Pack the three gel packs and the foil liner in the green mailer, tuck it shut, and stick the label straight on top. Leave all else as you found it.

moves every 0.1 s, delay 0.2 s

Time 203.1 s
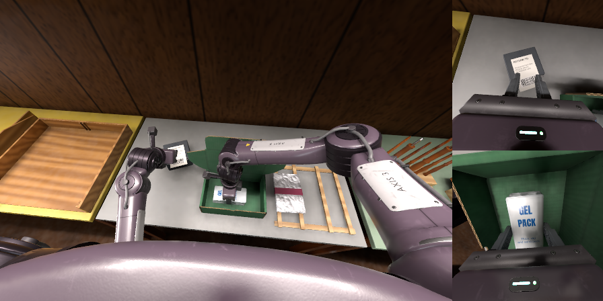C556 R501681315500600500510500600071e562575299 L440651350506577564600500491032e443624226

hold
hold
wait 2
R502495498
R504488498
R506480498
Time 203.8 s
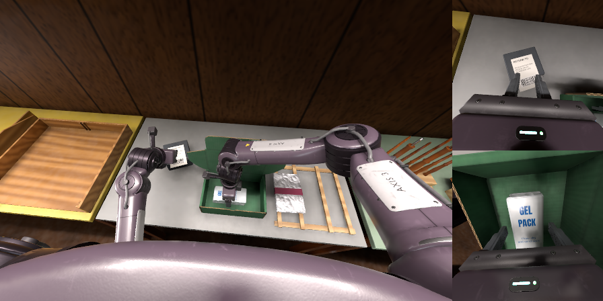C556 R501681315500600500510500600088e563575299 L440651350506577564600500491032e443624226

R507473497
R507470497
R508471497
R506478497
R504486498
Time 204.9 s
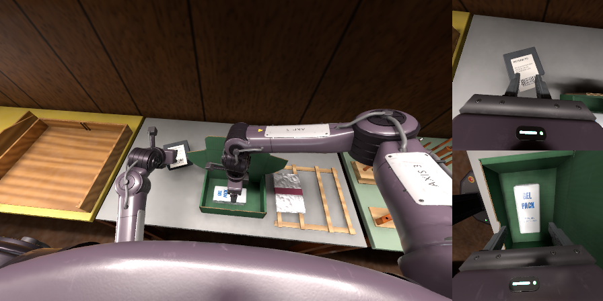C556 R505663314500600500510500600088e571566299 L440651350506577564600500491032e443624226

R500498495501500500500 B460499499
B452499499
B452499500
R501500501 B460500500
B475500500
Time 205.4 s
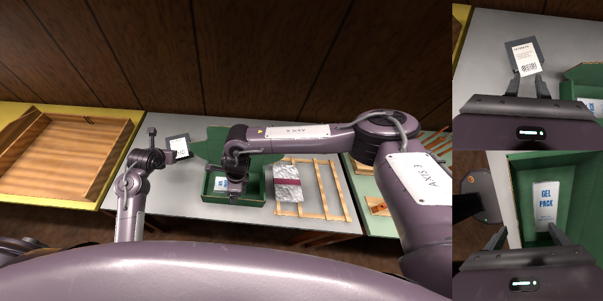C555 R505662313500600501510499600088e571566301 L439650350506576564600500491032e443624227

hold
hold
hold
hold
hold
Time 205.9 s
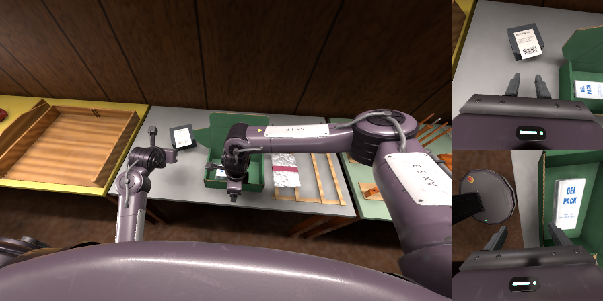C556 R505664314500600500510500600088e571566298 L440652350506577564600500491032e443624226

hold
hold
hold
hold
hold
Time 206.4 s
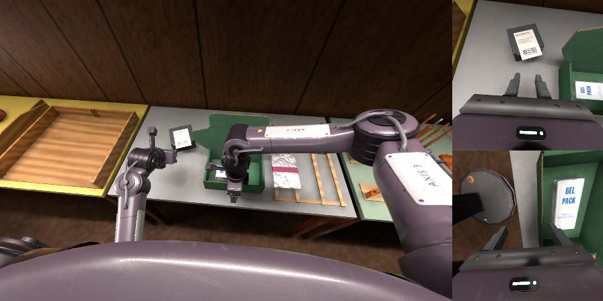C555 R505663314500600500510500600088e571566300 L440651350506577564600500491032e443624227

R505498499501506500507
R511497499502514501513
R519497499503524502500
R526497500504533503522
R531496501505538503500
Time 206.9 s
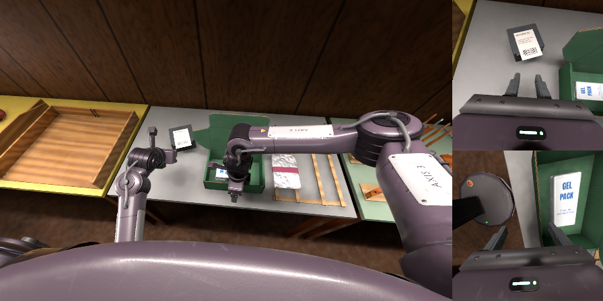C556 R508662314499600502525498597088e577567298 L440651350506577564600500491032e443624226

R533496501505540503500e532501484
R532496501506541503500
R532497501507540504500
R531498501509539508500
R531499502511538511500
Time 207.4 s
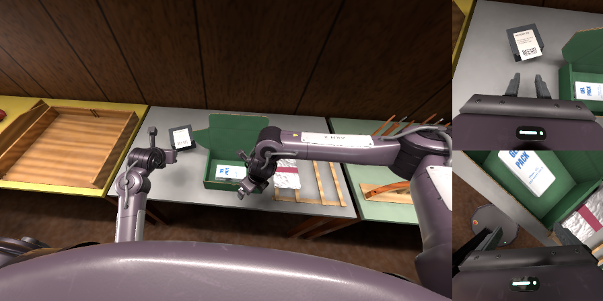C556 R525661315499599513584494554110e595569288 L439651350506577564600500491032e443624226

R531501503514536513500e540502459
R530501504516535514500e538501454
R531501503517535515500e534499450
R531501503517534515500e527497452
R528501503516531515500
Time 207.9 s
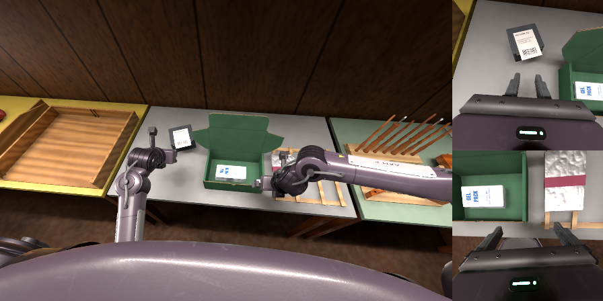C556 R542661317495591540598512486110e616570264 L439651350506577564600500491032e442624226

R524501504515528515500
R520502504515524515500
R515503503515520516500
R512503503515517517500
R510504503518517521500e495521493
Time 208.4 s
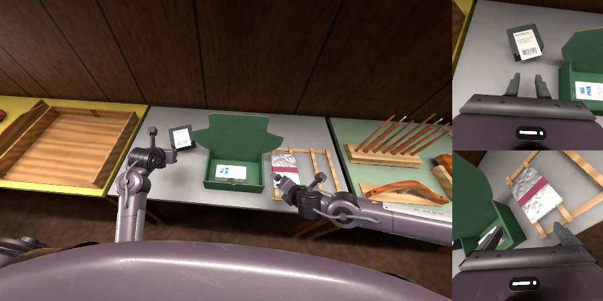C555 R557662319500574568566551444110e622571248 L439651350506577564600500491032e442624227

R511505504522519525500
R512505503523520526500
R511504502522519525500
R508503501518515520500
R505501501513510514500
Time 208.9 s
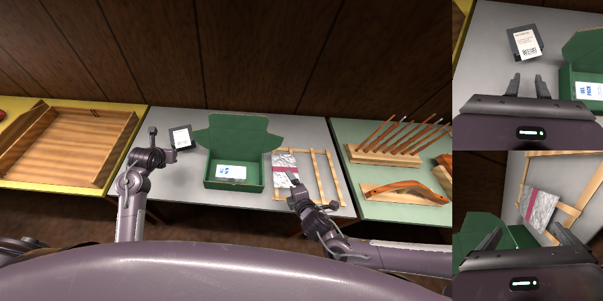C555 R563665321501547588519587454110e616586246 L439651350506577564600500491032e442624227

R503500501507505507500
R501499500502502502500
hold
hold
hold
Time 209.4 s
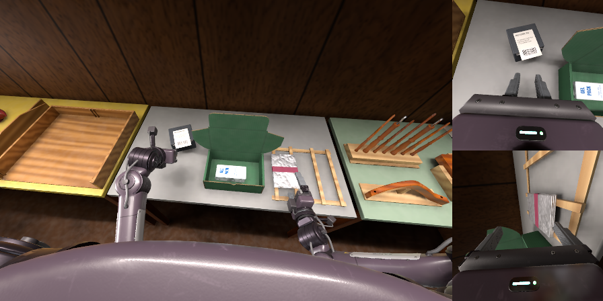C555 R566666321506533594498594467110e613592245 L439651350506577564600500491032e442624227

hold
hold
R498500500
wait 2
R499503501
R499507504
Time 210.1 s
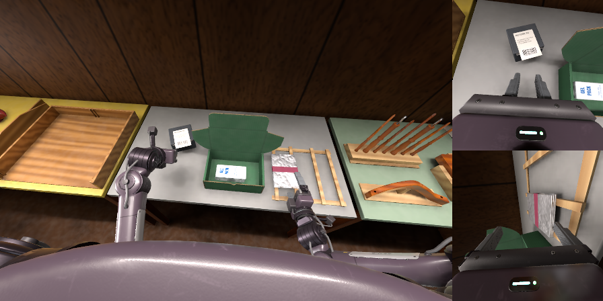C555 R566666321506533594498594467110e613592246 L439651350506577564600500491032e442624227

R499512509
R500515512
R500513513
R500509513
R500505512
